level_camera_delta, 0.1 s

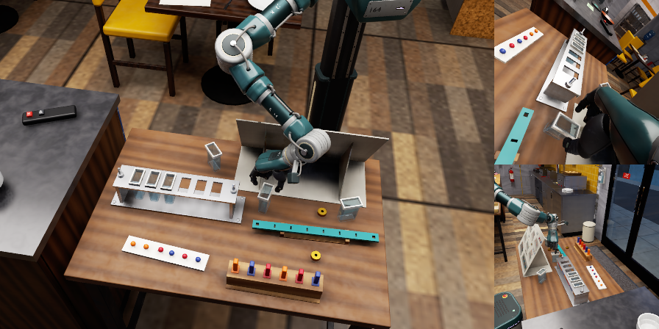R 92 991 788, 0 100 0, -94 0 35, 34, tips 15 13 124, 15 80 126, 6 44 74, -10 40 66, -21 39 60. Base. Camera 1099, 3 75 66, 100 -4 0

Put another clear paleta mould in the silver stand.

R500515500500500500492t500505500i500495500m500500500r500500500l500500500 B500500500
